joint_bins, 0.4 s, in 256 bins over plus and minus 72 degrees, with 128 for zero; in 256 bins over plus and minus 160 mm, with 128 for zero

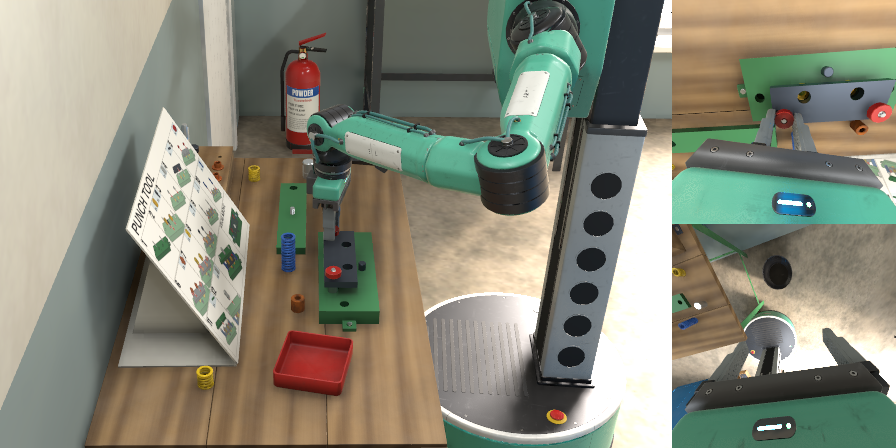R joints 113 54 -92 118 -71 98 -115, 478 -241 336, 0 0 -100, 0 -100 0, 110. L joints 57 77 -71 120 77 -82 -145, 448 403 73, 0 0 -100, 14 99 0, 26. Torso joints 650. Base. Camera 346 1793 962, 6 -84 -53, -100 -8 2

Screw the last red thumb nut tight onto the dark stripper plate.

128 128 128 128 128 128 128 255 126 128 130 128 128 127 172 84 128 128 128 128
